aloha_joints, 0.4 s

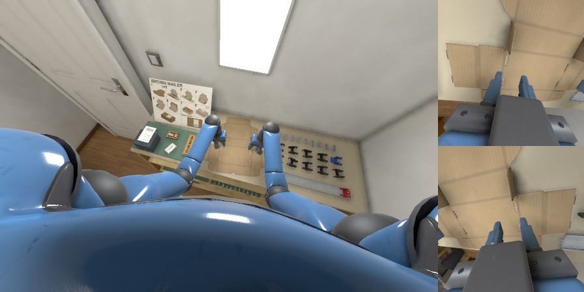R joints -5 13 82 10 -94 5, 520 -140 939, 0 18 -98, 1 -98 -18, 36. L joints -14 15 80 10 -92 15, 517 64 940, 0 -19 -98, 1 -98 19, 36. Torso joints 845. Base. Head 9 63. Camera 93 9 1751, 45 7 -89, 15 -99 0
[-0.246, 0.267, 1.390, 0.183, -1.613, 0.267, 0.38, -0.082, 0.234, 1.434, 0.177, -1.648, 0.091, 0.39, 0.845, 0.000, 0.000, 0.000, 0.151, 1.099]

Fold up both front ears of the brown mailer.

[-0.230, 0.057, 1.619, 0.141, -1.648, 0.254, 0.38, -0.026, 0.034, 1.644, 0.139, -1.676, 0.030, 0.39, 0.845, 0.000, 0.000, 0.000, 0.151, 1.098]
